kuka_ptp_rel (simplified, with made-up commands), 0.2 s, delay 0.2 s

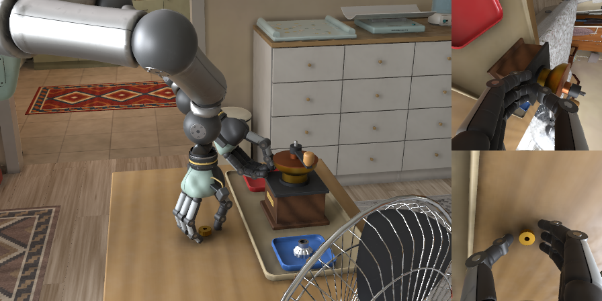R joints 92 55 -123 110 -61 -10 -45, 445 -318 18, 0 0 -100, -99 -13 0, 47, tips 0 -32 145, 23 27 147, 0 32 147, -23 29 147. L joints 82 -4 -116 74 -14 -23 -74, 622 -269 102, 50 -62 -61, 38 -48 80, 0, tips 0 16 144, 23 -1 145, 0 2 141, -23 -1 145. Torso joints 827. Base. Camera -12 -1372 663, 40 83 -38, 90 -44 -1

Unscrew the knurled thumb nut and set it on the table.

R: PTP_REL {A1 2.93, A2 1.43, A3 1.77, A4 2.16, A5 -3.64, A6 1.56, A7 4.00}
R: GRIP(55.7)
R: SET_thumb({thumb_x 0.0, thumb_y -1.8, thumb_z 0.1})
R: SET_index({index_x 0.0, index_y 1.8, index_z 0.1})
R: SET_middle({middle_x 0.0, middle_y 1.4, middle_z 0.0})
R: SET_ring({ring_x 0.0, ring_y 1.7, ring_z 0.0})
L: PTP_REL {A1 0.01, A2 0.05, A3 -0.01, A4 0.10, A5 0.03, A6 -0.05, A7 0.00}
L: GRIP(5.8)
